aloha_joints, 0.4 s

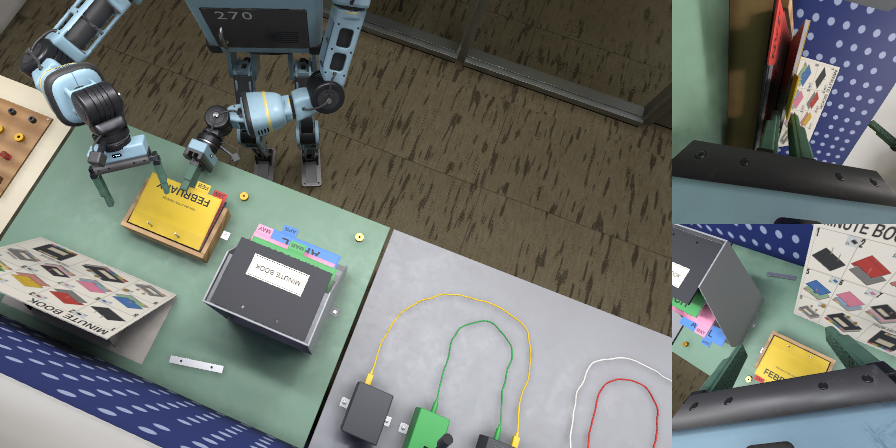R joints 88 41 -51 102 -120 89 33, 594 -223 318, 57 15 -81, 26 -96 0, 110. L joints 46 -7 -79 76 -55 -55 -3, 478 -193 77, 92 -37 -10, 9 -4 100, 13. Torso joints 483. Base. Camera 996 189 1324, -32 2 -95, 0 100 2
[0.810, -0.129, -1.377, 1.324, -0.959, -0.968, -0.059, 0.12, 1.533, 0.723, -0.884, 1.777, -2.100, 1.556, 0.571, 1.00, 0.483, 0.000, 0.000, 0.000]

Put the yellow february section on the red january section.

[0.795, -0.107, -1.389, 1.372, -0.956, -0.992, -0.074, 0.12, 1.534, 0.723, -0.884, 1.779, -2.100, 1.557, 0.573, 1.00, 0.483, 0.000, 0.000, 0.000]
